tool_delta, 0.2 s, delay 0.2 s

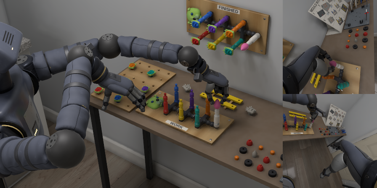R -117 881 1168, 0 100 0, 100 0 5, 96, tips 15 -12 123, 21 106 124, 4 106 125, -13 107 122, -28 104 102. L 211 1063 1407, 0 100 -1, -100 0 -6, 9, tips 15 -29 124, 17 -63 125, 6 -45 63, -10 -43 56, -22 -41 51. Base. Camera 1205, -4 58 81, 100 7 0

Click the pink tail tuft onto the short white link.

R500500500 L500500494500500500513t500513500i499487500m500501506r500500504l501502505 B500500500
